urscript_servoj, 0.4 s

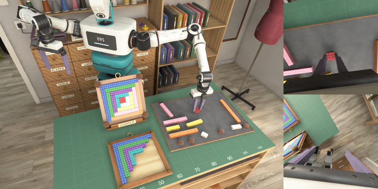R joints 126 30 -99 94 -59 97 -116, 425 -117 343, 0 0 -100, 0 -100 0, 128. L joints 71 122 -104 98 -83 60 9, 131 650 30, 0 0 -100, -58 81 0, 35. Torso joints 392. Base. Camera 1059 620 939, -69 -27 -68, -36 93 0
servoj([2.1909, 0.5153, -1.7287, 1.6455, -1.0250, 1.6854, -2.0199]) # right
rq_move(0) # right
servoj([1.2405, 2.1254, -1.8095, 1.7104, -1.4548, 1.0387, 0.1563]) # left
rq_move(186) # left
set_torso([0.392])
set_base([0.000, 0.000, 0.0000])

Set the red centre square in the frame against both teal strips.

servoj([1.2364, 2.1321, -1.7944, 1.7158, -1.4526, 1.0504, 0.1560]) # left
rq_move(255) # left
set_base([0.000, 0.000, 0.0004])
